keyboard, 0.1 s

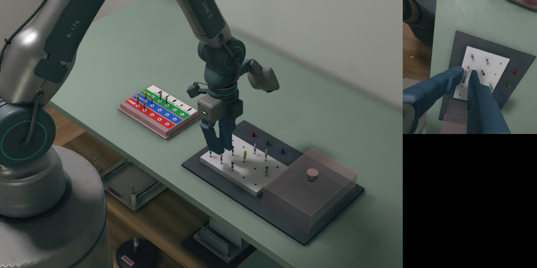R 61 1003 1155, 5 100 -3, 69 -1 73, 15. Camera 1081, 1 64 77, 100 -1 0

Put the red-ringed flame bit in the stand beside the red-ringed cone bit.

-
